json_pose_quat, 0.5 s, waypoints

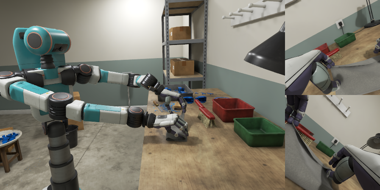R 701 320 31, 48 43 -76, 61 46 64, 14, tips 15 32 122, 21 61 122, 4 61 123, -13 64 119, -28 69 108. L 575 448 67, 33 0 -94, -68 -69 -24, 46, tips 14 -17 122, 21 -78 123, 4 -78 123, -12 -79 119, -28 -80 107. Camera 1157 -298 391, -73 64 -24, 67 74 -5
{"right": {"position": [0.701, 0.320, 0.031], "rotation": [0.129, 0.412, 0.844, 0.317], "gripper": 0.014, "thumb": [0.015, 0.032, 0.122], "index": [0.021, 0.061, 0.122], "middle": [0.004, 0.061, 0.123], "ring": [-0.013, 0.064, 0.119], "little": [-0.028, 0.069, 0.108]}, "left": {"position": [0.575, 0.448, 0.067], "rotation": [0.066, -0.906, 0.389, -0.155], "gripper": 0.046, "thumb": [0.014, -0.017, 0.122], "index": [0.021, -0.078, 0.123], "middle": [0.004, -0.078, 0.123], "ring": [-0.012, -0.079, 0.119], "little": [-0.028, -0.080, 0.107]}}

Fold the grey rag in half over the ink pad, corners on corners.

{"right": {"position": [0.695, 0.317, 0.029], "rotation": [0.132, 0.417, 0.841, 0.317], "gripper": 0.000, "thumb": [0.015, 0.040, 0.122], "index": [0.021, 0.056, 0.121], "middle": [0.004, 0.049, 0.123], "ring": [-0.013, 0.055, 0.119], "little": [-0.028, 0.058, 0.108]}, "left": {"position": [0.576, 0.448, 0.067], "rotation": [0.064, -0.906, 0.388, -0.154], "gripper": 0.047, "thumb": [0.015, -0.017, 0.122], "index": [0.021, -0.077, 0.123]}}
